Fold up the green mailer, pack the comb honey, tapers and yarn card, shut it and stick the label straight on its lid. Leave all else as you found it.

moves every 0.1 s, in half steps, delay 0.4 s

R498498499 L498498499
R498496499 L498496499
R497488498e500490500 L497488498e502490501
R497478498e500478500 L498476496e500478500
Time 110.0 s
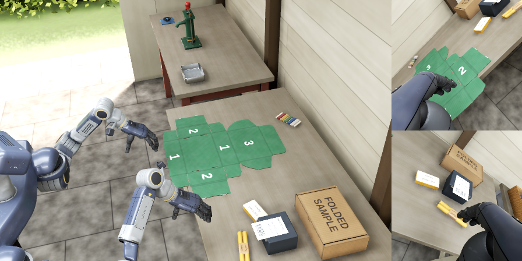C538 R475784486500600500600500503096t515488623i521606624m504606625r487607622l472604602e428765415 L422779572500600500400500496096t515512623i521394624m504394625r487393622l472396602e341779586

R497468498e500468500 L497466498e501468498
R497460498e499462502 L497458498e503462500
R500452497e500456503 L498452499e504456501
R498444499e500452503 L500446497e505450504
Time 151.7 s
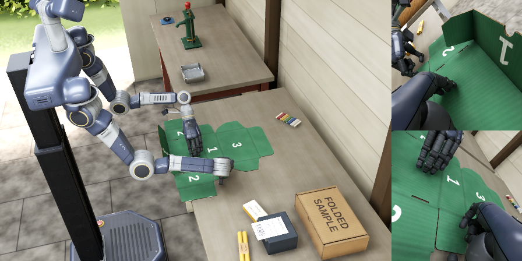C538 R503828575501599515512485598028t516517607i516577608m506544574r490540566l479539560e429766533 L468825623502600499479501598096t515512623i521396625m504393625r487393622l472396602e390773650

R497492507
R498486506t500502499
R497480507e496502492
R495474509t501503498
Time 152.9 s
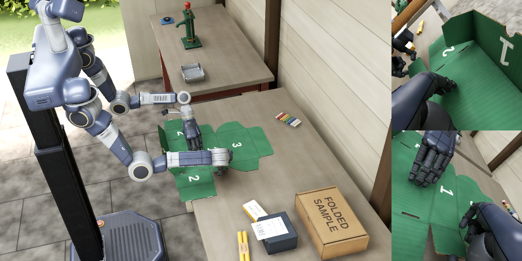C538 R502818580502599514512486598029t516516607i516577608m506544574r490540566l479539560e428767533 L468825623502600499479501598096t515512623i521396625m504394625r487393622l472396602e390773650

R487494554t500499500
R487502554
R487510551500502500500t500497501
R489516545500508500500
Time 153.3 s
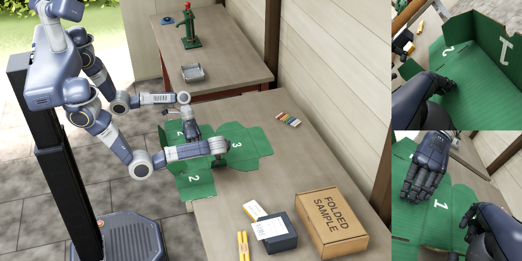C538 R500811589501599514512486598026t516520605i516577608m506544574r490540566l479539560e427767535 L468825623502600499479501598096t515512623i521396625m504393625r487393622l472396602e390773650

R493516541501512498500t500498500 Lm500503502
R497520536503516500500t500498500
R499524530502520501500
R500526523500522500500 Lm501504502
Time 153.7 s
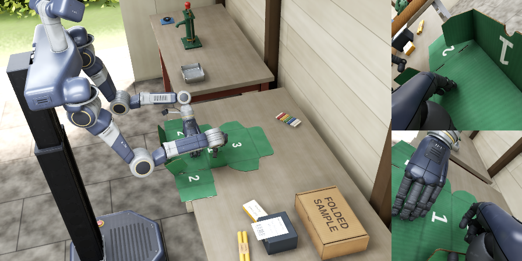C538 R498811601501599514513486598027t516518606i516577608m506544574r490540566l479539560e427768539 L468825623502600499479501598096t515512623i521396625m504392625r487393622l472396602e390773650

R499528520500522500500
R500530516500520500500
R501530511501520498500t499500500
R500528510501518498500 Lm500504503
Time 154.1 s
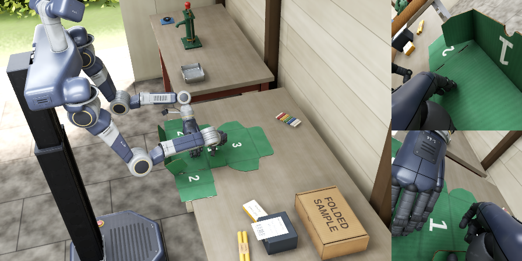C538 R498817608503599514528486595029t516516607i516577608m506544574r490540566l479539560e423770542 L468825623502600499479501598096t515512623i521396625m504393625r487393622l472396602e390773650

R501522508500516500500
R499512504
hold
R500500500
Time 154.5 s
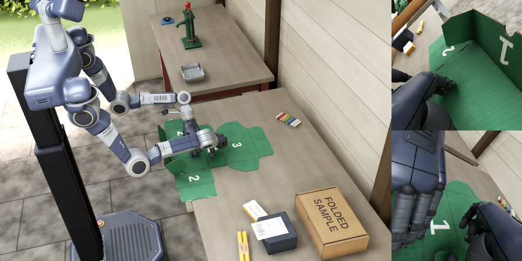C538 R498823611505599513541486590029t516516607i516577608m506544574r490540566l479539560e420771543 L468825623502600499479501598096t515512623i521396625m504393625r487393622l472396602e390773650

Lm501504502
Rt501501500
hold
R500492500t501501499
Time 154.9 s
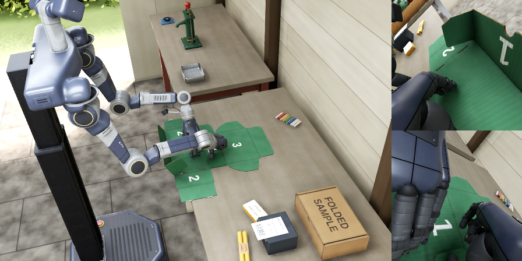C538 R498825612506599513545486588029t515516607i516577608m506544574r490540566l479539560e419772543 L468825623502600499479501598096t515512623i521396625m504393626r487393622l472396602e390773650

R500466500
R500436497500502500500 Lm500505501
R496414492501506498500
R488410480502510497500t500499500
R473428453502514497500
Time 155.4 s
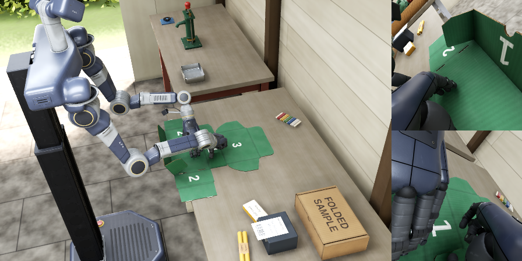C538 R498823612505599513545486588028t516518606i516577608m506544574r490540566l479539560e419771544 L468825623502600499479501598096t515512623i521396625m504393626r487393622l472396602e390773650

R458452428504518495500
R450476412505522497500
R448492408505522497500
R447502406504520495500
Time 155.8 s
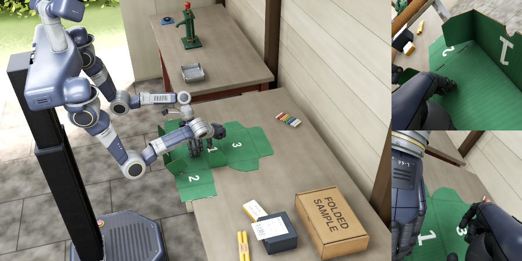C538 R497805609508599514549484586028t517518606i516577608m506544574r490540566l479539560e417773542 L468825623502600499479501598096t515512623i521396625m504393625r487393622l472396602e390773650

R447504406504520495500 Lm501505503
R448504408504522495500
R448502408505522497500
R447504406505522497500
